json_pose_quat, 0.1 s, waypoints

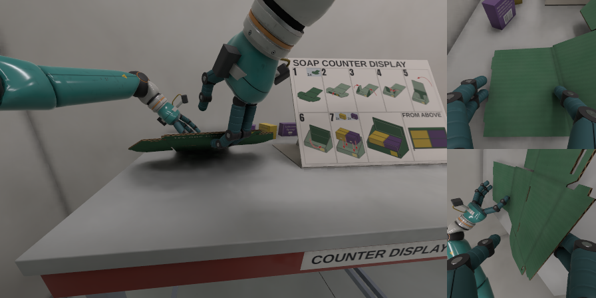R 474 66 118, 51 51 -69, -49 -48 -72, 66, tips 0 -42 146, 12 41 147, -12 41 146. L 703 175 25, 28 -62 -74, -95 -29 -11, 105, tips 0 61 146, 12 -61 147, -12 -61 146. Base. Head 7 19. Camera 196 11 160, 94 11 -32, 12 -99 0
{"right": {"position": [0.474, 0.066, 0.118], "rotation": [0.365, -0.849, 0.352, -0.149], "gripper": 0.066, "thumb": [0.000, -0.042, 0.146], "index": [0.012, 0.041, 0.147], "middle": [-0.012, 0.041, 0.146]}, "left": {"position": [0.703, 0.175, 0.025], "rotation": [0.170, 0.736, -0.571, 0.320], "gripper": 0.105, "thumb": [0.000, 0.061, 0.146], "index": [0.012, -0.061, 0.147], "middle": [-0.012, -0.061, 0.146]}, "base": [0.000, 0.000, 0.000], "head": [0.120, 0.328]}

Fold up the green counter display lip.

{"right": {"position": [0.474, 0.066, 0.119], "rotation": [0.370, -0.846, 0.353, -0.149], "index": [0.012, 0.040, 0.146], "middle": [-0.012, 0.042, 0.146]}, "left": {"position": [0.699, 0.175, 0.033], "rotation": [0.154, 0.739, -0.574, 0.317], "thumb": [0.000, 0.062, 0.146], "index": [0.012, -0.061, 0.146]}, "base": [0.000, 0.000, 0.001], "head": [0.112, 0.330]}
